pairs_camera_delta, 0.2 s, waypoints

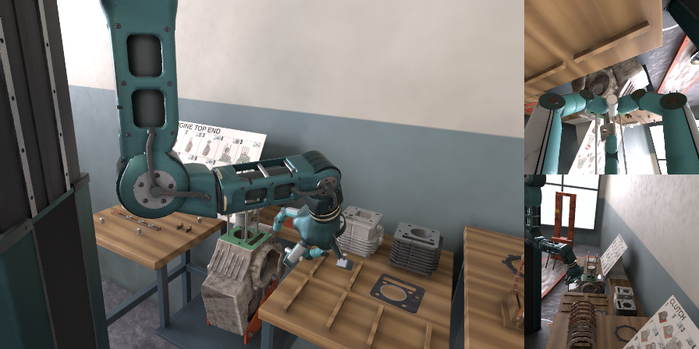R 64 175 726, -40 66 64, -92 -31 -25, 47, tips 0 -12 135, 12 7 135, -60 34 146. Base. Camera 485, 4 -95 -32

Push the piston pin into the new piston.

position x=+0 y=-21 z=+43 rotation rx=+0.5 ry=-9.2 rz=-2.4 grip=-15 thumb thumb_x=+0 thumb_y=+12 thumb_z=-9 index index_x=-17 index_y=-10 index_z=-14 middle middle_x=+0 middle_y=+0 middle_z=+0 | base forward=+0 left=+0 turn_left=+0.0
